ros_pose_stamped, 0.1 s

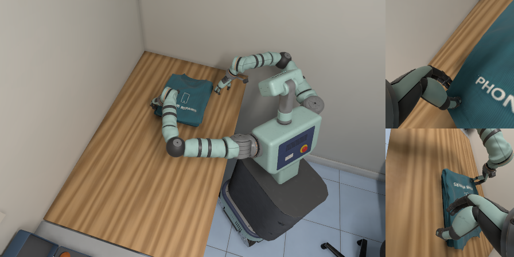R 501 77 932, 11 -24 -97, 13 97 -22, 44, tips 13 11 104, 18 67 105, 3 68 105. L 609 431 857, -5 -9 -99, -84 -54 9, 31, tips 13 -18 104, 18 -61 105, 4 -62 105. Base. Camera -257 792 2061, 46 -32 -83, -51 -86 5
right_pose: {position: {x: 0.5007, y: 0.0768, z: 0.9317}, orientation: {x: 0.057, y: 0.990, z: -0.116, w: 0.063}}
right_gripper: {position: 0.0439}
right_thumb: {thumb_x: 0.0130, thumb_y: 0.0110, thumb_z: 0.1044}
right_index: {index_x: 0.0178, index_y: 0.0672, index_z: 0.1054}
right_middle: {middle_x: 0.0032, middle_y: 0.0678, middle_z: 0.1051}
left_pose: {position: {x: 0.6088, y: 0.4313, z: 0.8571}, orientation: {x: 0.878, y: -0.477, z: 0.001, w: 0.051}}
left_gripper: {position: 0.0313}
left_thumb: {thumb_x: 0.0127, thumb_y: -0.0178, thumb_z: 0.1040}
left_index: {index_x: 0.0177, index_y: -0.0613, index_z: 0.1054}
left_middle: {middle_x: 0.0038, middle_y: -0.0622, middle_z: 0.1050}
base: {forward: 0.0000, left: 0.0000, turn_left: 0.000}

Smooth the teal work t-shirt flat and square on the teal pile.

right_pose: {position: {x: 0.5011, y: 0.0769, z: 0.9315}, orientation: {x: 0.057, y: 0.990, z: -0.116, w: 0.063}}
right_gripper: {position: 0.0443}
right_thumb: {thumb_x: 0.0132, thumb_y: 0.0108, thumb_z: 0.1044}
right_index: {index_x: 0.0180, index_y: 0.0680, index_z: 0.1054}
right_middle: {middle_x: 0.0032, middle_y: 0.0679, middle_z: 0.1051}
left_pose: {position: {x: 0.6069, y: 0.4302, z: 0.8570}, orientation: {x: 0.878, y: -0.476, z: 0.001, w: 0.051}}
left_gripper: {position: 0.0232}
left_thumb: {thumb_x: 0.0127, thumb_y: -0.0208, thumb_z: 0.1040}
left_index: {index_x: 0.0177, index_y: -0.0573, index_z: 0.1054}
left_middle: {middle_x: 0.0038, middle_y: -0.0582, middle_z: 0.1050}
